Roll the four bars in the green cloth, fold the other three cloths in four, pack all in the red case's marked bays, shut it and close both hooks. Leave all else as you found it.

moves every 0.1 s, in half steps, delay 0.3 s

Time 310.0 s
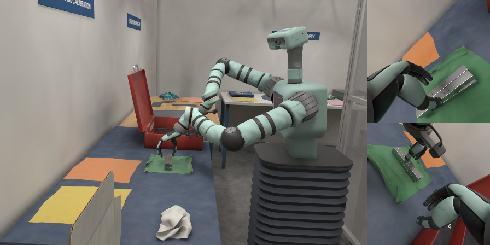C514 R515612643508600501403508479024t513521604i518558605m503558605e556531709 L485624603500600500599500516040t512487604i518434605m503435606e549587544

L441498483501516502500t501488498i500508499m500505499
L448496484501516502500t500499500i500501500m500501500
L461496488501512502500t500504501
L478496494501506502500
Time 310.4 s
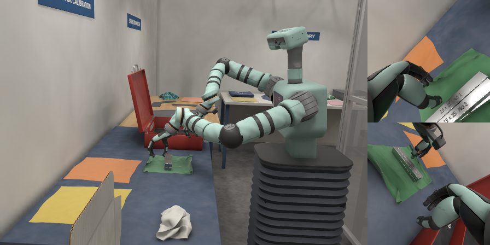C514 R515612643508600501403508479024t513521604i518558605m503558605e556531709 L475624600501600500600499506033t513483604i518438605m503438605e548584546

Lm500499500
Lt500501500
hold
hold
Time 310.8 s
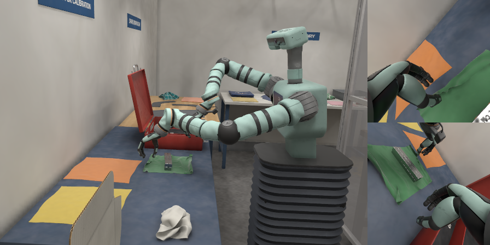C514 R515612643508600501403508479024t513521604i518558605m503558605e556531709 L465624598501600500600499497030t513482604i518439605m503439605e546582549

L501504497501504502500
L499512496499508503500t500499500i500499500
L499518496499510503500i500501500m500501500
L499520496501510502500
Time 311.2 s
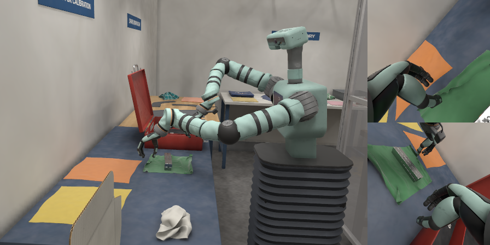C514 R515612643508600501403508479024t513521604i518558605m503558605e556531710 L465624598500600500600500497032t513483605i518439605m503438605e546582548

L500520496501506502500
L501520497
L502516499500502500500
L503512501
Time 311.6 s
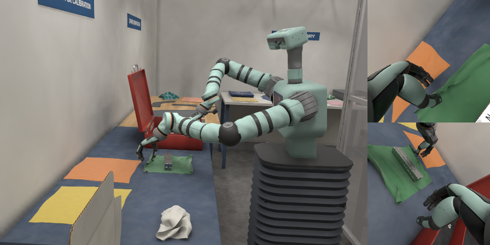C514 R515612643508600501403508479024t513521604i518558605m503558605e556531710 L464628597499600500600501490030t513482605i518439605m503439605e547584548

L503506501
hold
hold
Lt500498500i500501500m500502500
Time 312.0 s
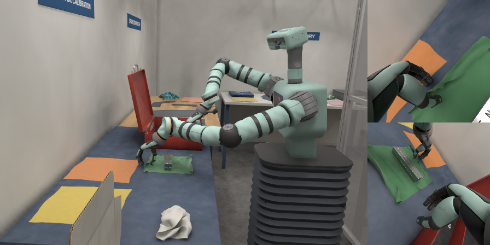C514 R515612643508600501403508479024t513521604i518558605m503558605e556531709 L464632596499600500599501489030t513482605i518440605m503439605e548586548

Lt500497499m500501500
Lt500492499i500504500m500502500
Lt499500500i500499500m500500501
Lt500497500i500501500m500502500
Lt500501501m500502500
Lt500499500
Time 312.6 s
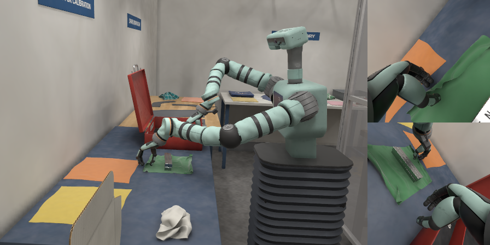C514 R515612643508600501403508479024t513521604i518558605m503558605e556531709 L464633597498600500599502489023t513477604i518442605m503441605e548586549

Lt500495499i500504500m500503499
Lt500498500m500503500
Lt500501500i500499500m500501500
Lt500497500i500501500m500501500
Lt500500501m500501500
Lt500498500i500501500
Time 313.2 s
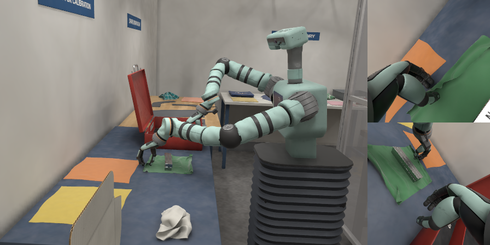C514 R515612643508600501403508479024t513521604i518558605m503558605e556531709 L464633597498600500599502489018t513475604i518444605m503444605e548586549

Lt500494498i500504499m500503499
Lt500499500i500501500m500502500
Lt500499500i500499500m499500500
Lt500497499i500501500m500501500
Lt500502500i500500501m500499500
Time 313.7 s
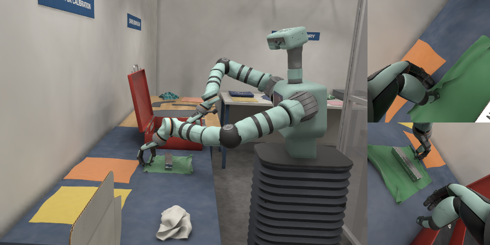C514 R515612643508600501403508479024t513521604i518558605m503558605e556531709 L464633597498600500599502489015t513473604i518445605m504446605e548586549

Lt500498500i500501500m500501500
Lt500502501m500501500
Lt500502500m500500501
Lt500497500i500503500m500501500
Lt500499500i500500501m500502500
Lt500501501m500501500
Lt500497499i500502499m500503499
Lt500500501i500503500m500501500
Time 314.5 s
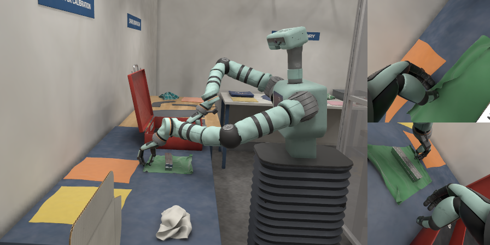C514 R515612643508600501403508479024t513521604i518558605m503558605e556531709 L464633597498600500599502489012t513472604i518447605m503447605e548586549

Lt500497499i500503499
Lt501494498i500504499m500502499
Lt501490497i499507498m500504499
hold
hold
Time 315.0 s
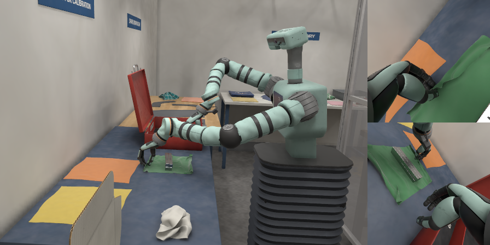C514 R515612643508600501403508479024t513521604i518558605m503558605e556531709 L464633597498600500599502489008t513470604i518450605m503450605e548586549

Lt500495498
Lt501494498i500505499m500502500
hold
Li500505498
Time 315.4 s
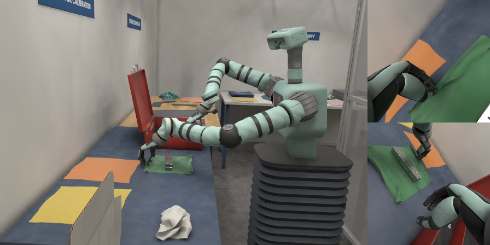C514 R515612643508600501403508479024t513521604i518558605m503558605e556531709 L464633597498600500599502489000t513465603i517453604m503453604e548586549

Lt501493498i500505498
Lm500502499
Li500506498
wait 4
L506490500e497492497
L508482499
L510476498
L511474500
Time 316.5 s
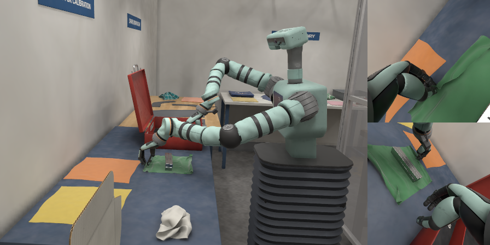C514 R515612643508600501403508479024t513521604i518558605m503558605e556531709 L464633597498600500599502489000t513464603i518453605m503455604e548586549

L512476502
L511480500
L506486500
hold
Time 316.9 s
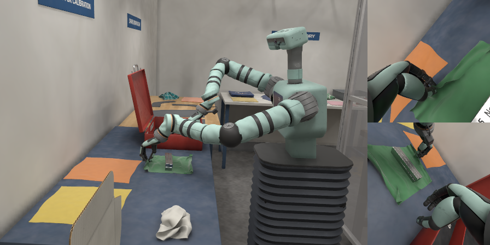C514 R515612643508600501403508479024t513521604i518558605m503558605e556531710 L466629597498600500599502489000t513464603i518453605m503455604e547584546

L503496501500502500500
hold
hold
hold
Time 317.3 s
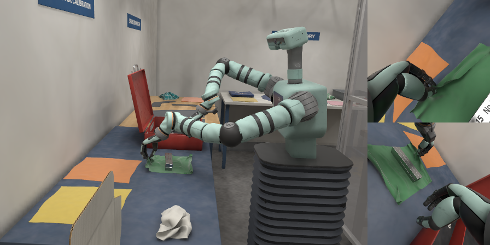C514 R515612643508600501403508479024t513521604i518558605m503558605e556531710 L467627597498600500599502488000t513464603i518453605m503455604e547583545

hold
L511488500
L518476501501502502500
L523468499
L528464500500502500500
L529466501501504502500
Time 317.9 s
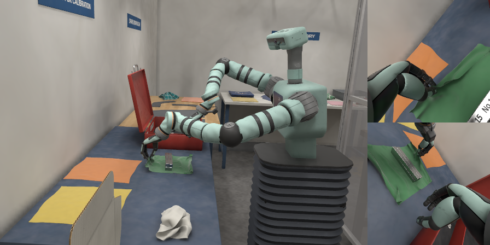C514 R515612643508600501403508479024t513521604i518558605m503558605e556531710 L467626597498600500599502488000t513464603i518453605m503455604e548583544

L529470501501504502500
L530476501501504502500
L533482502499504503500
L535486501499502503500
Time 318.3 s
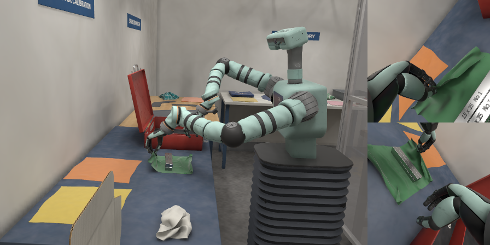C514 R515612643508600501403508479024t513521604i518558605m503558605e556531710 L472619597497600501599503486000t513464603i518453605m503455604e549582539

L537488500501502504500
L534490499501504504500
L532494500501504504500
L533498502501502504500
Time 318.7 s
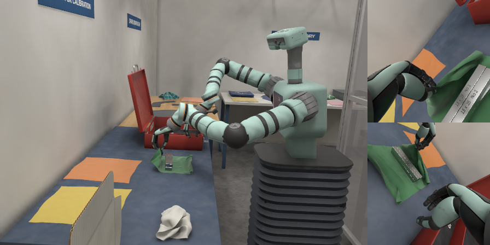C514 R515612643508600501403508479024t513521604i518558605m503558605e556531710 L479616597494600501598506483000t513464603i518453605m503455604e551581534

L531506503501502504500
L530514501500502504500
L529516501500502504500
L524516501501502504500
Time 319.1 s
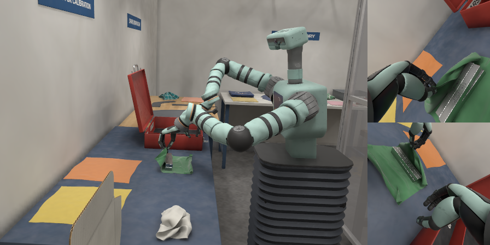C514 R515612643508600501403508479024t513521604i518558605m503558605e556531710 L486615597491600502598509481000t513464603i518453605m503455604e554583529

L522514500501500504500
L513506501501500502500
hold
hold
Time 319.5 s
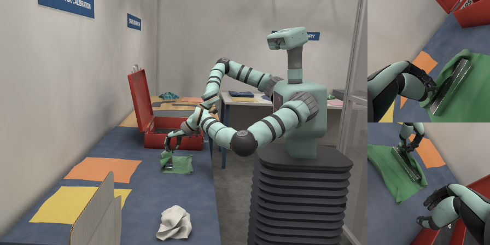C514 R515612643508600501403508479024t513521604i518558605m503558605e556531710 L492619597487599503597513480000t513464603i518453605m503455604e557586526

hold
hold
hold
hold
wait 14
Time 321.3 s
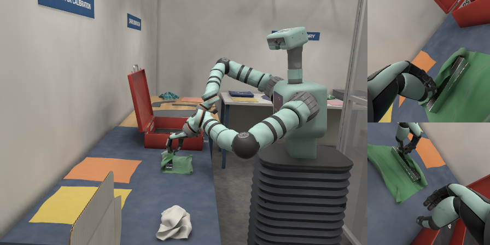C514 R515612643508600501403508479024t513521604i518558605m503558605e556531710 L493620597487599503597514480000t513464603i518453605m503455604e558587526

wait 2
L508504499501502502500
L513510499
L516514498500502504500
L518518497500504504500
L519516499501504504500
L514512499501502502500e508502493
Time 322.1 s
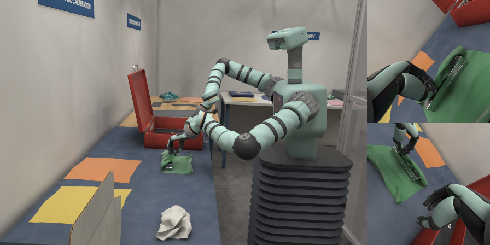C514 R515612643508600501403508479024t513521604i518558605m503558605e556531710 L494622597485599504597515479000t513464603i518453605m503455604e559588525

L508506499
hold
hold
hold
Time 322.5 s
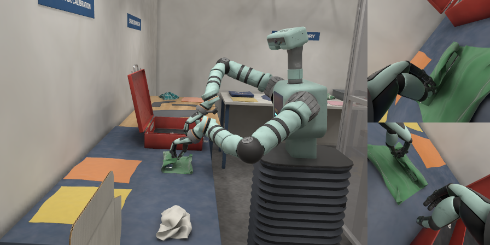C514 R515612643508600501403508479024t513521604i518558605m503558605e556531710 L497626597483598504596517477000t513464603i518454605m503455604e561590523

hold
hold
L503500501
L503502501
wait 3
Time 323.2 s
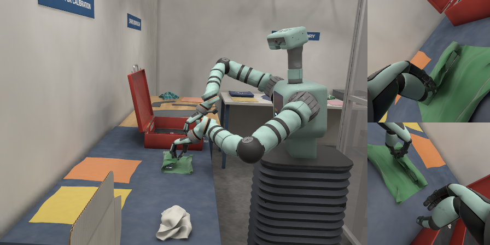C514 R515612643508600501403508479024t513521604i518558605m503558605e556531709 L497626597483599504596517477000t513464603i518454605m503455604e562590523

Lt500495498i499504498m501501499
Lt500503500i499498500m500495501
Lt500513501i500491500m500489501
Lt500516502i500488501m500488501
Lt500513501
hold
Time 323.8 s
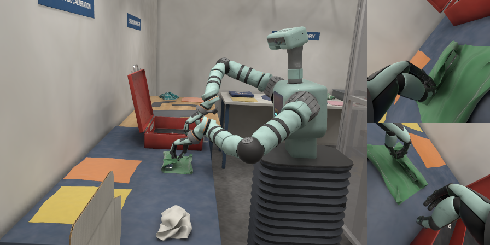C514 R515612643508600501403508479024t513521604i518558605m503558605e556531709 L498627597483599504596517477000t513465603i517452605m503452605e562591523

hold
hold
hold
hold
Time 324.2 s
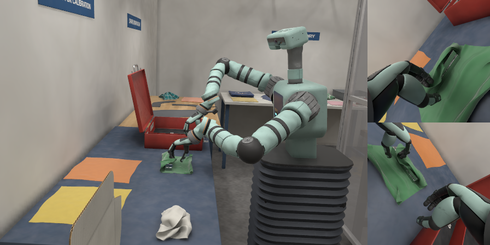C514 R515612643508600501403508479024t513521604i518558605m503558605e556531709 L497627597483599504596517477025t513480604i518441606m503442605e562591523

L506490498t500501500i500499500m500498500
L510480494499500498500t500502500i500498500
L514476492499500496500m500498500
L513476488498500494500
L512480480499500492500
L512484471499498492500
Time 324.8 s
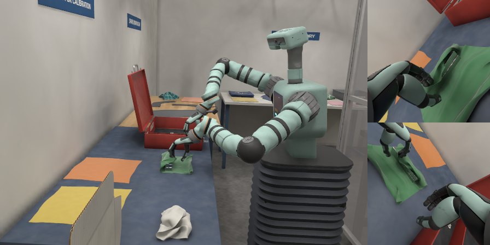C514 R515612643508600501403508479024t513521604i518558605m503558605e556531709 L498625596484599504596517477027t513480604i518441606m503441605e562590522

L513486462496498491500
L513486456496496491500
L510488460498496490500
L508490467499498492500
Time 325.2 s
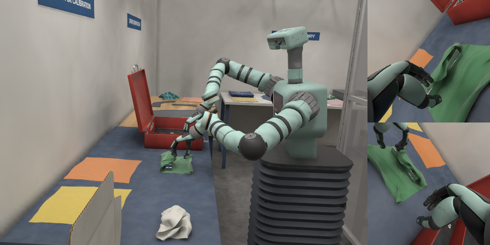C514 R515612643508600501403508479024t513521604i518558605m503558605e556531709 L501621592489599503597511477030t513482604i518439606m503439605e563586518

L505494481
L502496495499498498500
hold
hold
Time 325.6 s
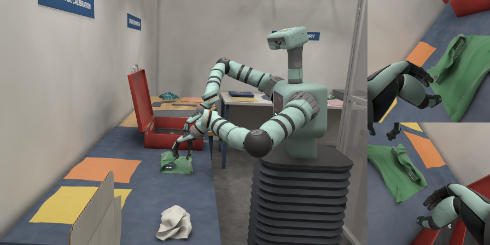C514 R515612642508600501403508479024t513521604i518558605m503558605e556531709 L503619583496600501598505479030t513482604i518439606m503439605e566581513

L482494509499500498500t500498500i500503500m500503500
L461492516t500496499i500504499m500502499
L445492518499500498500t500498500i500503500m500502500
L435490522499500496500t500496500i500505500m500505500
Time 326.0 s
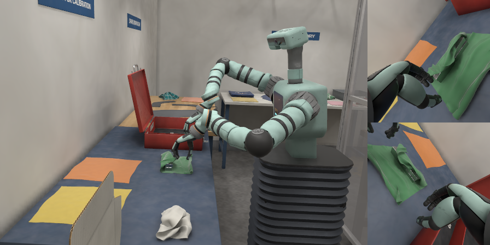C514 R515612643508600501403508479024t513521604i518558605m503558605e556531709 L503619582497600501598504480030t513482604i518439606m503439605e566581512

L435490522
L439494520500500500500t500497500i500505500m500505500
L445502518t500497500i500505500m500505500
L449512514t500497500m500504500
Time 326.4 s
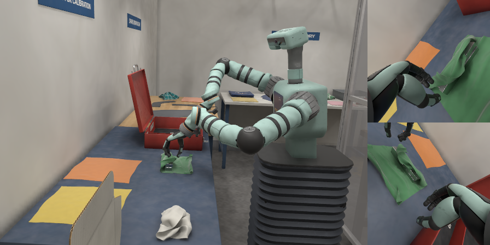C514 R515612642508600501403508479024t513521604i518558605m503558605e556531709 L491618586500600500598500480023t513479604i518443605m503442605e559580520

L459520510t500497500m500503500
L471524507t500496500
L487526505t499500500i500502500
L501524504t500496499i500504499m500502499
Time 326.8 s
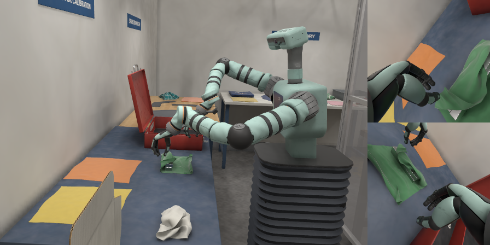C514 R515612643508600501403508479024t513521604i518558605m503558605e556531709 L479619589501600500598499480014t513475604i518449606m503449605e552581530

L508518503t499500500i500501500m500501500
L512512502t500496499i500502499m500501499
L517502500t500500501i500498500m500499500
L523494499
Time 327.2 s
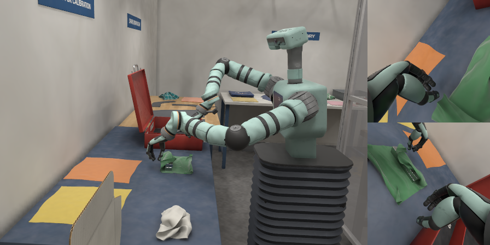C514 R515612643508600501403508479024t513521604i518558605m503558605e556531709 L475625591500600500598500480009t513473604i518452605m503450605e552583534

L529490497m500499501
L533488496
L537490496
L541494494
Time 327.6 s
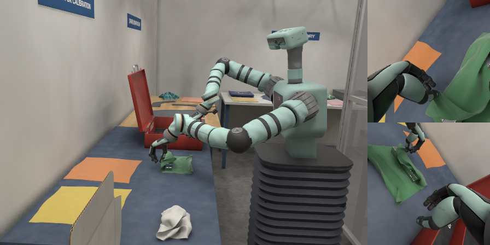C514 R515612643508600501403508479024t513521604i518558605m503558605e556531710 L478627591500600500598500480007t513471604i518452605m503451605e553585532

R502500499 L545496493
R502502495t500499500i500501500m500501500 L546498492
R503504490499502503500 L543498494
R501506487500502504500t500498500i500502500m500502500 L538498493t500501500i500499500m500499500
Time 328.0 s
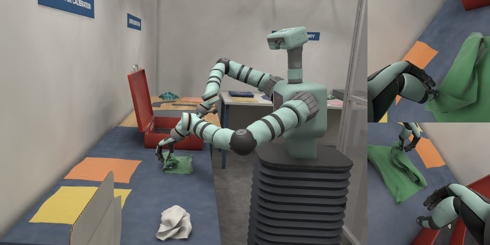C514 R515612643508600501403508479024t513521604i518558605m503558605e556531710 L485626590499600500598501480008t513471605i518451605m503450605e556585527

R500512483500502504500i500502500m500502500 L531498492
R501514480500502504500t500497500i500503500m500503500 L527502491t500502500i500497500m500498500
R500516478498504505500 L522502491t500502500m500498500
R501518476498504505500t500497500i500502500m500502500 L522502491t500502500m500498500
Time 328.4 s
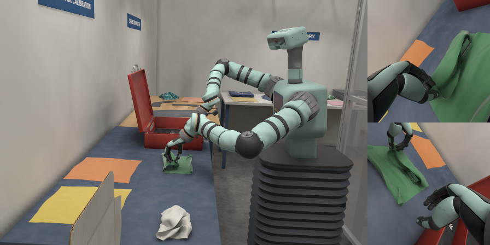C514 R515613640506600501402507479026t513520604i518559605m503559605e555532708 L494626588499600500598501480009t513471605i518451605m503450605e560586521

R501518476499502507500i500502500m500502500 L524500490t500504500i500496500m500496500
R501518476499502507500t500497500i500502500m500502500 L529494491t500502500i500498500m500498500
R501518476500502504500t500497500i500503500m500503500 L533492491t500507500i500493500m500493500
R502518478500504504500 L534492488499500503500t500502500i500498500m500498500e515490479
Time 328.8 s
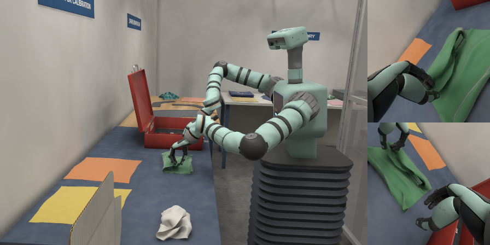C514 R514618635503600500402503482032t512517604i518561605m503561605e552535703 L499627586499600500598501480013t513474605i518448605m503448605e563586518

R502514478498504505500t500498500i500502500m500502500 L532492489t500507500i500494500m500494500
R503512480498502505500t500498500i500502500m500502500 L533492491501500502500t500502500i500499500m500499500
R502512484500502504500 L529492493501500502500t500507500i500493500m500493500
R502510488500502504500 L522492496501500502500t500507500i500493500m500493500
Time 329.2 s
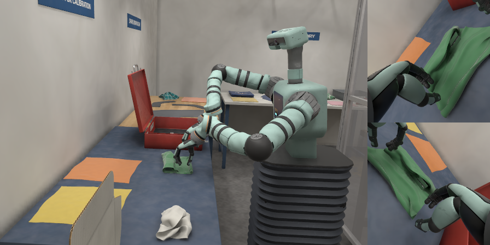C514 R514622630499600500401499484037t512514604i518564605m503564605e550539697 L506626583498600500598502480023t512479605i518443605m503443605e567585513

L512494497
hold
L503496503
hold
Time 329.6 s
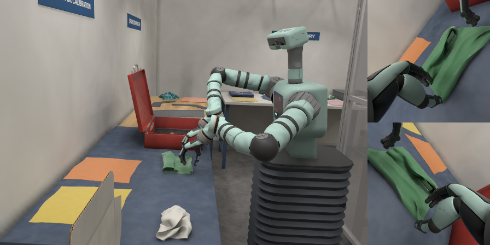C514 R514625626496600499401496486041t512513604i518566605m503566605e548542692 L511625581497600501598504480035t512484605i518437605m503437606e570583509

R503498501m500499500 L503498501
R503504497500496500500 L503506501500504500500
R503512492500494500500t501501500 L505514502500506500500t500498500i500502500m500502500
R504518490500492500500t501505500i500497500m500499500 L507518501500508500500
